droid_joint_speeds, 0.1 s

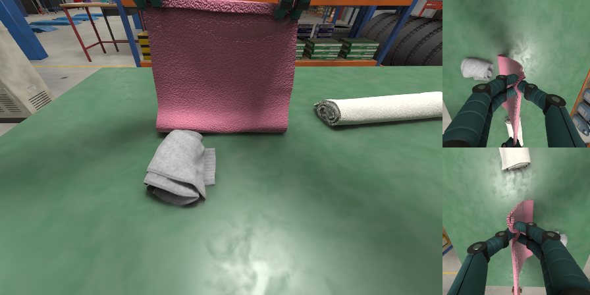R joints 123 46 -112 85 -58 66 51, 520 -99 1019, 5 3 -100, -100 -1 -5, 0, tips 0 -10 146, 12 5 147, -12 6 147. L joints 113 49 -93 85 -70 78 56, 520 105 1032, 5 -3 -100, 100 -1 5, 0, tips 0 11 146, 12 -5 147, -12 -5 146. Torso joints 479. Base. Head 0 43. Camera 191 0 1038, 73 0 -68, 0 -100 0

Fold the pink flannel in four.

[-0.15, -0.14, 0.01, -0.28, -0.01, 0.00, -0.13, 1.00, 0.000, 0.000, 0.000, 0.000, 0.000, 0.000, 0.000, 0.000, 0.000, -0.09, -0.08, -0.04, -0.14, -0.15, -0.15, -0.07, 1.00, 0.000, 0.000, 0.000, 0.000, 0.000, 0.000, 0.000, 0.000, 0.000, 0.000, 0.000, 0.000, 0.00, 0.00, 0.00]
